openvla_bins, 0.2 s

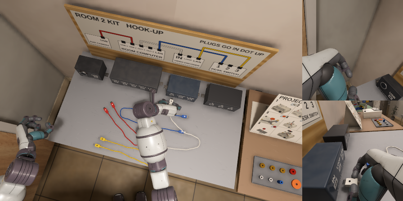R 114 16 1173, 18 -29 94, 90 44 -3, 4, tips 23 42 133, 29 77 135, 9 56 78. L -478 93 889, 34 -42 84, 89 45 -13, 14, tips 24 -34 134, 26 -82 136, 9 -55 93. Base. Camera 1160, 0 -28 -96

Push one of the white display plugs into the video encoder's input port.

129 125 130 128 129 130 0 128 128 128 128 128 128 128 128 128 128 128 128 128 128 128 29 128 128 128 128 128 128 128 128 128 128 128 128
